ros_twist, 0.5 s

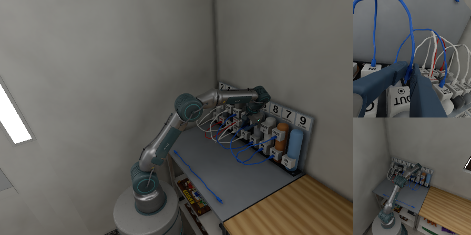R 666 11 205, -1 41 -91, 1 91 41, 12. Base. Camera -55 -765 867, 33 82 -48, 89 -43 -13

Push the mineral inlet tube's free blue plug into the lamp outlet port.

twist: {linear: {x: 0.017, y: -0.002, z: -0.009}, angular: {x: 0.00, y: 0.00, z: -0.01}}
gripper: {position: 0.010}
cmd_vel: {linear: {x: 0.000, y: 0.000}, angular: {z: 0.000}}
